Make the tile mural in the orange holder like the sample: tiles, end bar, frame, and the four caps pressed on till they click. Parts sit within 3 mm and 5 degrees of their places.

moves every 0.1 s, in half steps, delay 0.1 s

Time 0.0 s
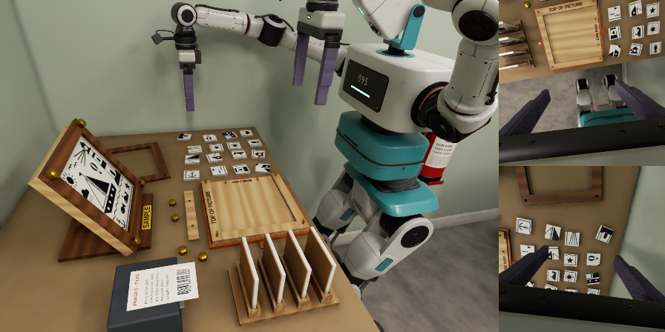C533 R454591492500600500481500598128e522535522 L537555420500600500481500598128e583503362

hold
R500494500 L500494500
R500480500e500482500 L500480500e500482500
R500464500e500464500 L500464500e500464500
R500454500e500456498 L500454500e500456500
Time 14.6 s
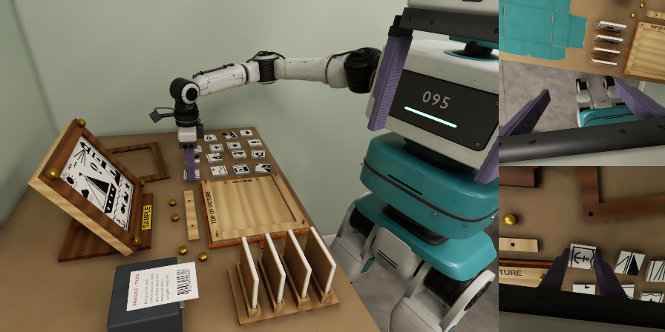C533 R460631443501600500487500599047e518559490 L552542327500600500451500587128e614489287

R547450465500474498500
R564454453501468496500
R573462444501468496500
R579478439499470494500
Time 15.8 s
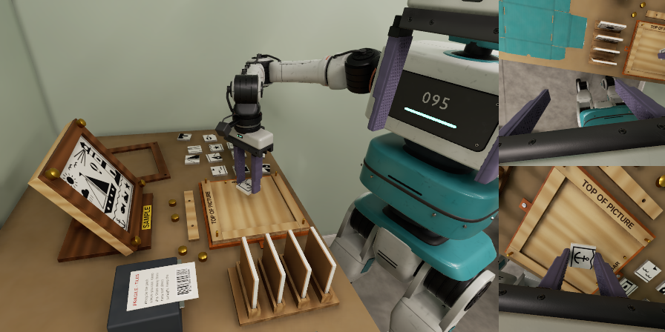C533 R506618409506600502431503572047e512560481 L552542327500600500451500587128e614489287

R582506440497468497500
R570514449497470497500
R552520462497466495500
R528514479495444495500
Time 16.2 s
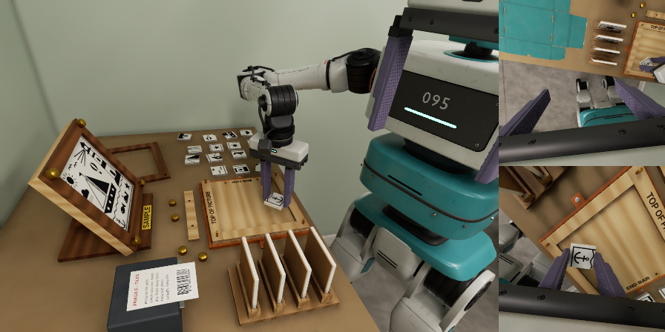C533 R524620396508600502416506553047e506566467 L552542327500600500451500587128e614489287

R506506492491420498500
R500500500491410498500
R498500500493416498500
R498500500496448499500
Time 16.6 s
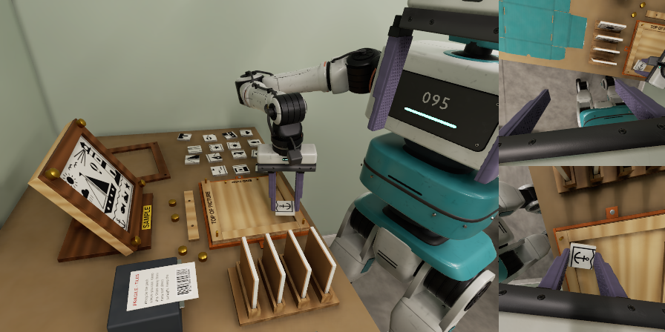C533 R527622393509600502400509502047e505568464 L552542327500600500451500587128e614489287

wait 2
R500500500500500500500
hold
R500502500500500500504
R500516500
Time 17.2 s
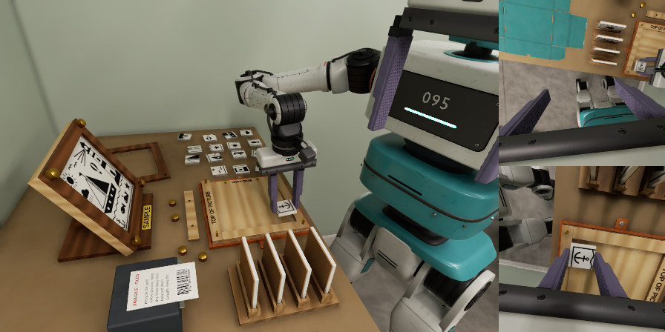C533 R527622393509600503403510479047e505568464 L552542327500600500451500587128e614489287

R501530498
R500530500
R500522500
R501514498
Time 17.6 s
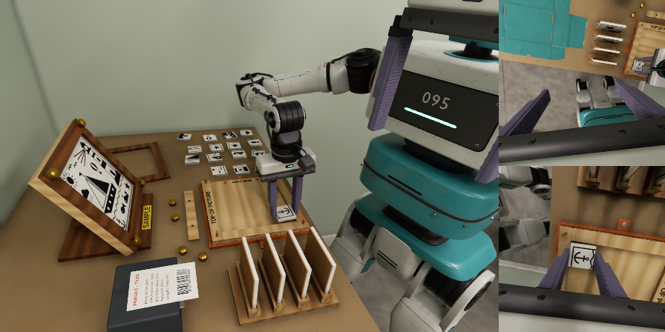C533 R527627393509600503403510479047e506570464 L552542327500600500451500587128e614489287

R501508496
R501502496
R501500496500500500510
R500500498500500500506
